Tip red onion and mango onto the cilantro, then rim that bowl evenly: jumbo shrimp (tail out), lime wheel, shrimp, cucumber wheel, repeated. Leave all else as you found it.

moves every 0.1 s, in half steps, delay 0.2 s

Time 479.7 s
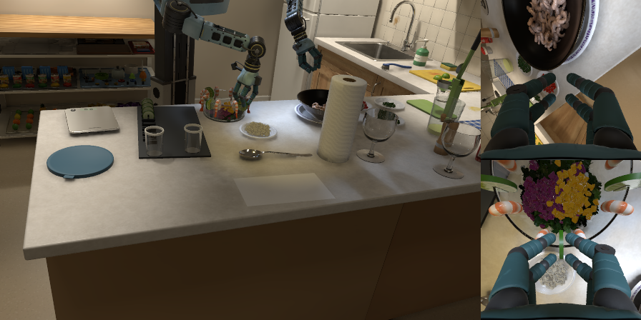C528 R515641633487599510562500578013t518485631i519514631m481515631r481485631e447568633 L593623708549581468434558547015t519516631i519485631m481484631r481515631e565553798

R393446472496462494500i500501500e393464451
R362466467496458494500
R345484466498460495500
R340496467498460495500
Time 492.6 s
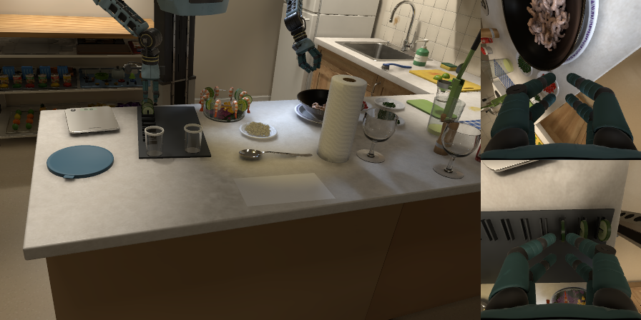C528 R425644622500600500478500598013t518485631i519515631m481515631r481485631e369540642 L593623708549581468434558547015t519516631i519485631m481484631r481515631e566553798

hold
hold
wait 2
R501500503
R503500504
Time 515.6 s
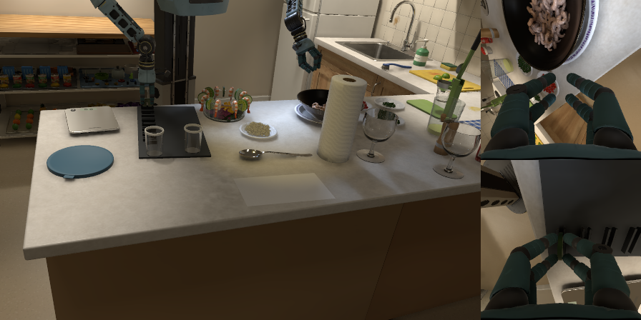C528 R419654642500600500522500403005t519489631i519511631m481510631r481489631e368542643 L593623708549581468434558547015t519516631i519485631m481484631r481515631e566553798

Rt500502499i500496498m500496498r500503498
Rr500504498
R499494502
R499484502r500503499
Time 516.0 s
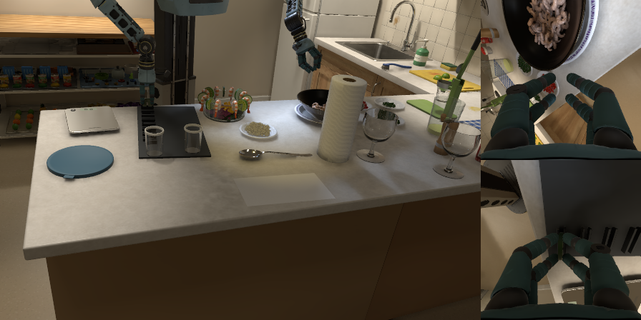C528 R419654642500600500522500403003t519490631i519509631m481509631r481490631e368542643 L593623708549581468434558547015t519516631i519485631m481484631r481515631e566553798

R500470491500498500500m500497499
R503462472500494500500
R513458442501486498500
R527458406501478498500
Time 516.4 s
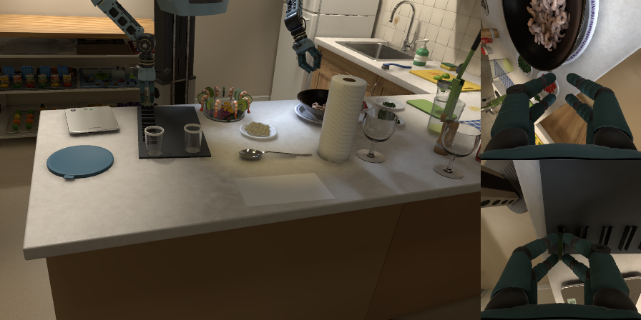C528 R419650641500600500523500403003t519490631i519509631m481509631r481490631e367539645 L593623708549581468434558547015t519516631i519485631m481484631r481515631e566553798

R543460381502472496500
R560462371502466496500
R574464374501462494500
R586466380501458494500
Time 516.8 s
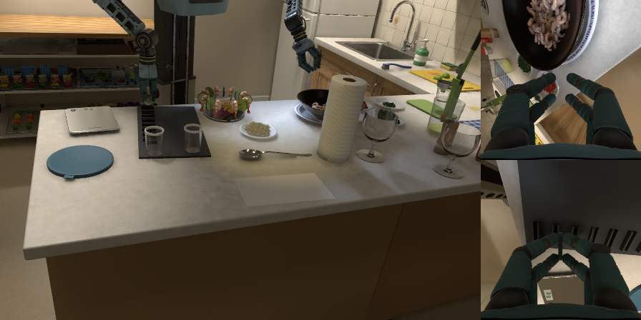C528 R425643623501600501537501407003t519490631i519509631m481509631r481490631e369540643 L593623708549581468434558547015t519516631i519485631m481484631r481515631e566553798

R600468389501454494500
R610472400503450495500
R620474412503446495500e601548441
R629476424503444495500e613540444
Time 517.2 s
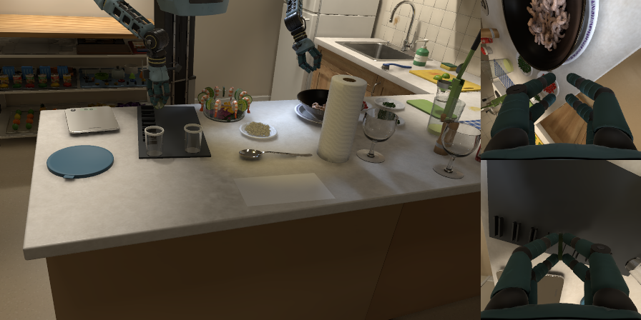C528 R441638604504600504560501420003t519490631i519509631m481509631r481490631e379548634 L593623708549581468434558547015t519516631i519485631m481484631r481515631e566553798

R638476441503440495500
R644478462503438495500
R648482489503434495500
R647486515504432496500
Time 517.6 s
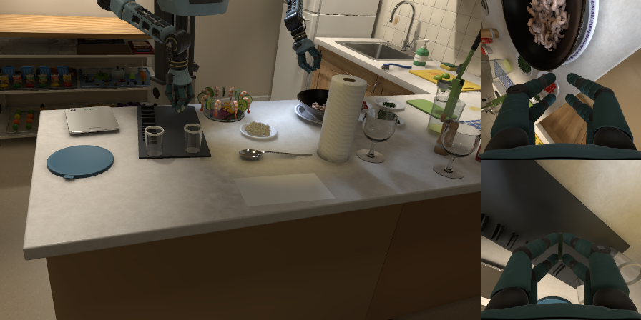C528 R464634592505599509583501444003t519490631i519509631m481509631r481490631e399555626 L593623708549581469434558547015t519516631i519485631m481484631r481515631e565553798

R640490547504432497500
R628492575505436498500
R606498602505442498500e584512506
R583502621505448498500e559506507
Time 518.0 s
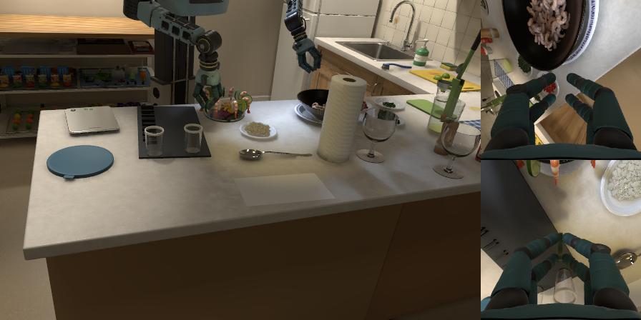C528 R488633598502599514598501480003t519490631i519509631m481509631r481490631e420559623 L593623708549581468434558547015t519516631i519485631m481484631r481515631e565553798

R555504623504458497500
R529504608503470499500
R510504579503482499500
R499502547503490499500
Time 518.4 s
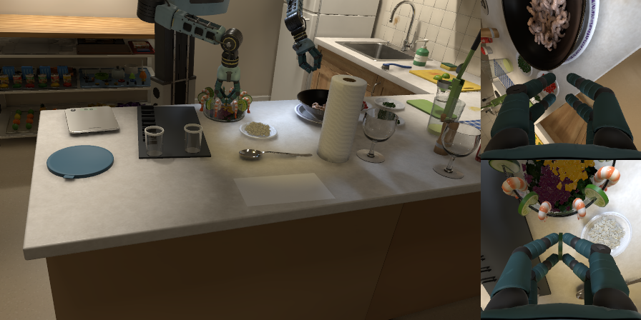C528 R500633617499599516600500506003t519490631i519509631m481509631r481490631e427560624 L593623709549581468434558547015t519516631i519485631m481484631r481515631e565552798

R498502521
hold
hold
hold
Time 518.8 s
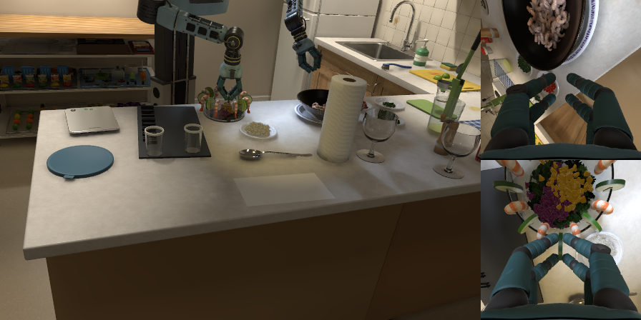C528 R500634623498599517599500511003t519490631i519509631m481509631r481490631e427561625 L593623708549581468434558547015t519516631i519485631m481484631r481515631e565553798

hold
hold
R495498502
hold
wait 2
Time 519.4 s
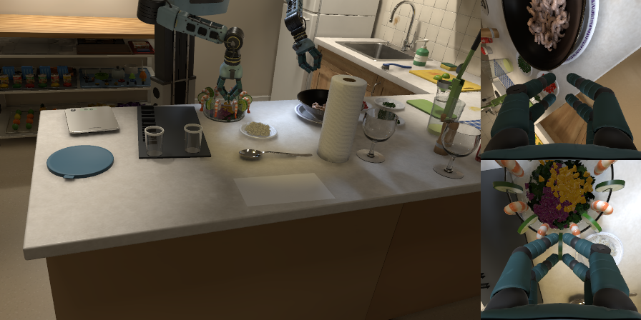C528 R500633623498599517599500511003t519490631i519509631m481509631r481490631e427561624 L593623708549581468434558547015t519516631i519485631m481484631r481515631e565552798

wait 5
R497508501
R496516503499500502500
R496520504
R496520504
R496524507
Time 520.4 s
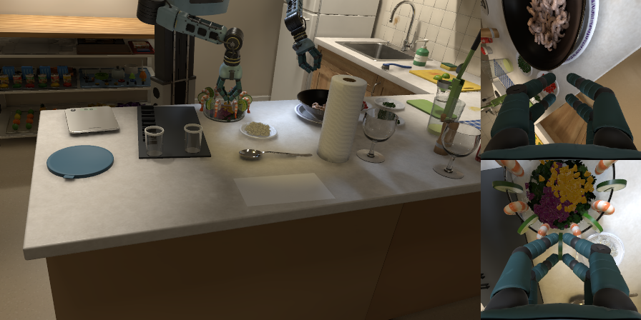C528 R500635623498599517599500510003t519490631i519509631m481509631r481490631e427562625 L593623708549581468434558547015t519516631i519485631m481484631r481515631e565552798

R496528507
R496530507
R497528505
R497520505
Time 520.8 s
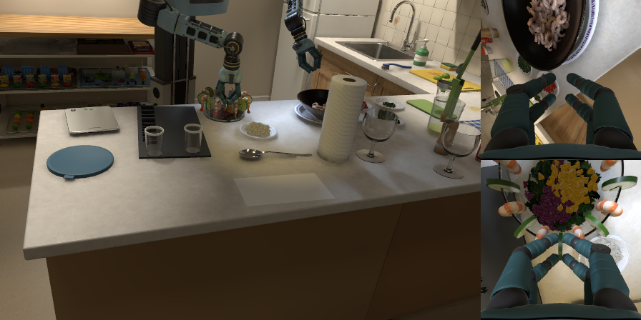C528 R499639624497599517599501511003t519490631i519509631m481509631r481490631e428564625 L593623708549581468434558547015t519516631i519485631m481484631r481515631e565552798

hold
hold
R497500501
hold
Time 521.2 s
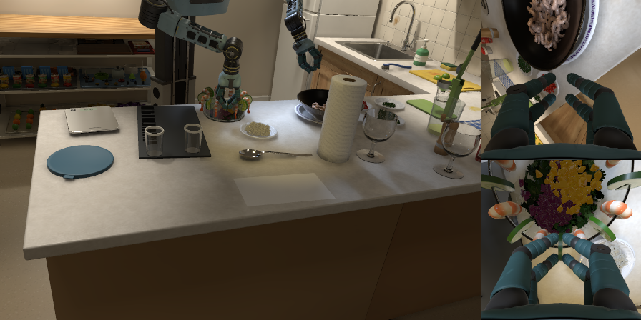C528 R499643625497599517599501511003t519490631i519509631m481509631r481490631e428565626 L593623708549581468434558547015t519516631i519485631m481484631r481515631e565552798

hold
Rt500501499i500498499m500498499r500501499
Rt499500500i500500501m500499500r500499500
Rt500498500i500502500m500502500r500498500
Rt500496500i500504500m500505500r500496500
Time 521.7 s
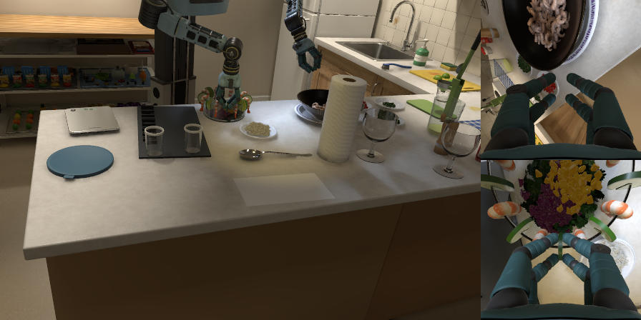C528 R499643625498599517599501511003t519490631i519510631m481509631r481489631e428565626 L593623708549581468434558547015t519516631i519485631m481484631r481515631e565552798

Rt500496500i500504499r500496500
Rt500497500r500498500
hold
hold
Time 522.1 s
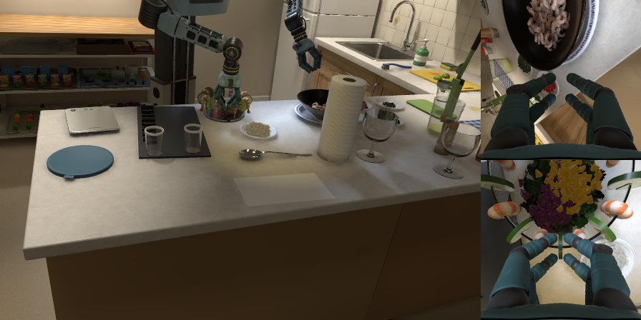C528 R499643625498599517599501511010t518486631i519513631m481513631r481486631e428565626 L593623708549581468434558547015t519516631i519485631m481484631r481515631e565552798

R498490499
R497472496
R498442495
R498412495
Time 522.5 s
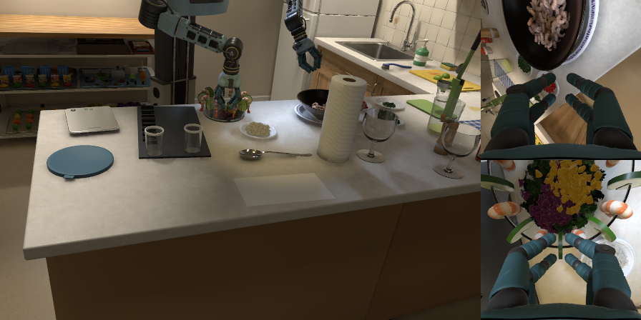C528 R499642625497599517599501511012t518486631i519514631m481514631r481486631e428564626 L593623708549581468434558547015t519516631i519485631m481484631r481515631e565553798

R499392497m500501500e489456486
R498384499e491454487
R497394501r500499500e496458489
R497416501i500501500e496470494
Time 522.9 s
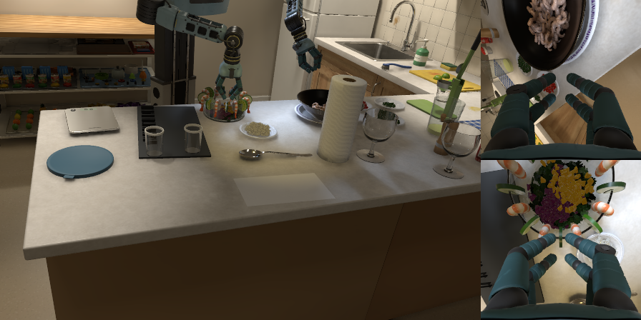C528 R499628623498599516599500510012t518485631i519514631m481514631r481486631e425558623 L593623708549581468434558547015t519516631i519485631m481484631r481515631e565553798

R497444501e497480496
Re505490498
R497488501
hold
